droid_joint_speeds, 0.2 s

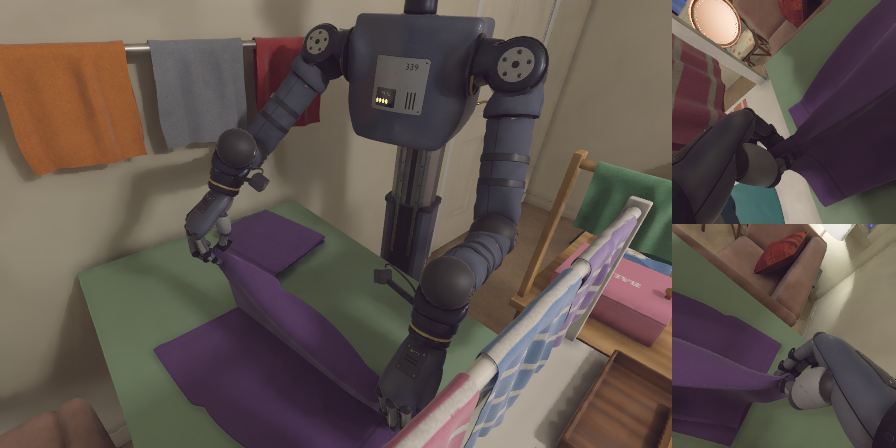R joints 31 27 -36 107 18 -100 54, 529 -179 1003, -16 4 -99, 94 -28 -16, 0, tips 11 49 120, 21 56 125, 2 59 126, -12 52 122, -28 53 109. L joints 20 10 -5 90 10 -80 -8, 569 250 912, -14 13 -98, -97 18 16, 0, tips 15 -46 121, 17 -60 125, 3 -57 125, -12 -52 122, -28 -54 109. Torso joints 844. Base. Camera 898 317 1441, -73 -44 -53, -53 85 3

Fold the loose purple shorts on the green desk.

[-0.20, 0.15, 0.09, 0.29, -0.01, -0.07, 0.10, 1.00, 0.000, 0.000, 0.000, 0.000, 0.000, 0.000, 0.000, 0.000, 0.000, 0.000, 0.000, 0.000, 0.000, 0.000, 0.000, -0.10, -0.03, -0.06, 0.17, -0.03, -0.05, 0.01, 1.00, 0.000, 0.000, 0.000, 0.000, 0.000, 0.000, 0.000, 0.000, 0.000, 0.000, 0.000, 0.000, 0.000, 0.000, 0.000, 0.000, 0.057, 0.000, 0.07]
